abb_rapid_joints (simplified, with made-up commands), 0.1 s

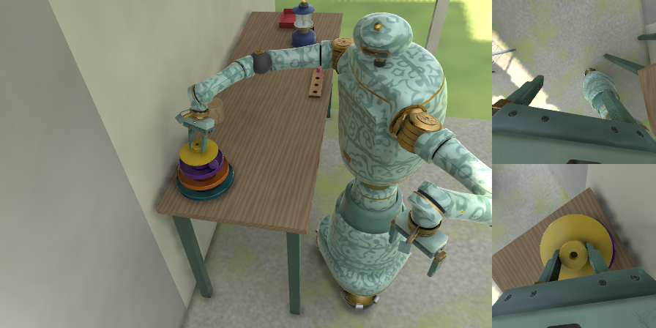R joints 95 25 -85 54 114 -87 15, 682 -185 208, 26 20 -94, 63 -77 1, 47. L joints -67 74 102 112 165 -157 93, 268 546 319, 0 0 -100, 29 -96 0, 110. Torso joints 327. Base. Camera 746 980 1246, -14 -69 -71, -95 30 -10
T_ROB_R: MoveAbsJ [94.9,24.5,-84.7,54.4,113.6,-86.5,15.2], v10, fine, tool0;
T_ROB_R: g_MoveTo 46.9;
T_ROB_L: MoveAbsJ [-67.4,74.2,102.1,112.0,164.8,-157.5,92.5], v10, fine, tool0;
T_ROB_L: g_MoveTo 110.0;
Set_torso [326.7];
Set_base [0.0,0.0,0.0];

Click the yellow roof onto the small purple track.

T_ROB_R: MoveAbsJ [94.6,25.4,-84.5,54.6,113.6,-86.4,14.4], v40, fine, tool0;
T_ROB_R: g_MoveTo 36.9;
T_ROB_L: MoveAbsJ [-67.5,74.2,102.1,112.1,164.8,-157.5,92.6], v10, fine, tool0;
Set_base [0.1,0.2,0.0];
